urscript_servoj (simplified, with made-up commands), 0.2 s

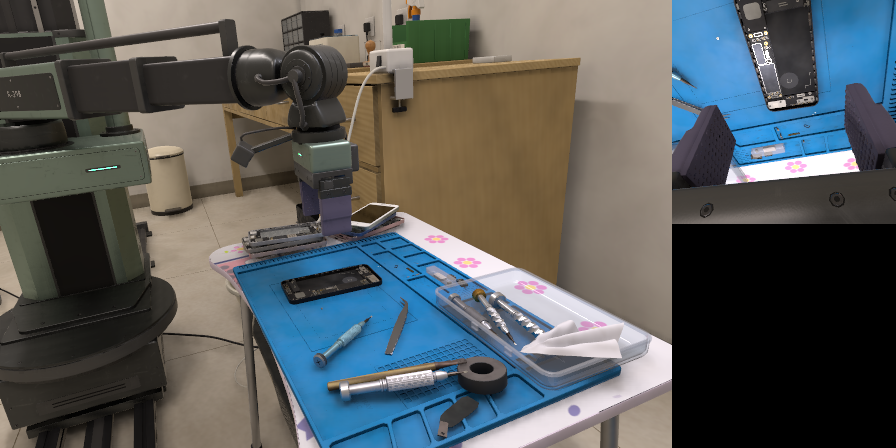R joints -38 154 156 0 -90 -49, 610 436 111, 0 0 -100, -100 6 0, 83. Torso joints 294. Camera 1170 236 303, -88 34 -33, 38 92 -7
servoj([-0.6616, 0.154, 0.156, 0.0012, -1.5720, -0.8465])
rq_move(31)
set_torso([0.294])

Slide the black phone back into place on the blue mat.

set_torso([0.312])
